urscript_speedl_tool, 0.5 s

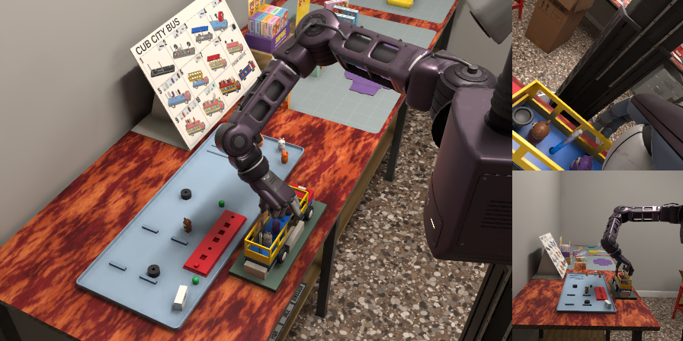R 52 887 872, 0 100 3, 88 1 -47, 53, tips 12 4 105, 20 69 105, 5 70 105, -9 36 47, -18 35 43. Base. Camera 987, 0 66 75, 100 0 0

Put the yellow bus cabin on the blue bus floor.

speedl(in_tool([0.000, 0.001, 0.007, 0.00, 0.00, 0.00]), a=5)
rq_move(63)
set_thumb([-0.003, -0.052, 0.002])
set_index([0.001, 0.032, 0.003])
set_middle([0.000, 0.028, 0.004])
set_ring([0.000, 0.000, 0.000])
set_little([0.000, 0.000, 0.000])
set_base([0.000, 0.000, 0.000])
